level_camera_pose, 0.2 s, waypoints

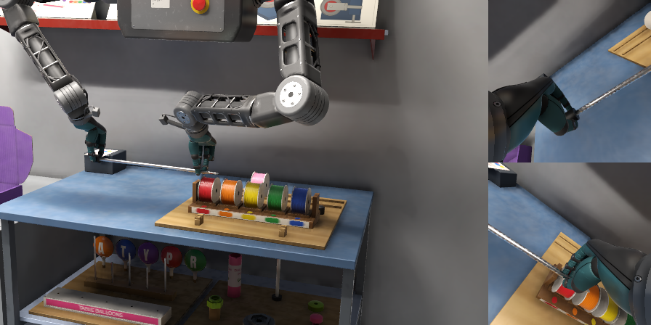R -117 406 1635, 1 100 0, 30 0 95, 5, tips 15 36 124, 24 55 125, 6 56 125, -10 42 56. L -445 400 1738, 1 100 0, -29 1 -96, 10, tips 14 -28 124, 15 -62 125, 7 -45 63, -10 -43 55. Base. Camera 544, 1 23 97, 100 -3 0
R471601659501600500530500595005t500500500i500500500m500500500r500500500 L389600684501600500471501404010t500500500i500500500m500500500r500500500 B500500500

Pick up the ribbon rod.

R459602666500600500530500595000t503516494i498491496m500494497 L377601692501600500471501404000t504467486i506532484r500501501
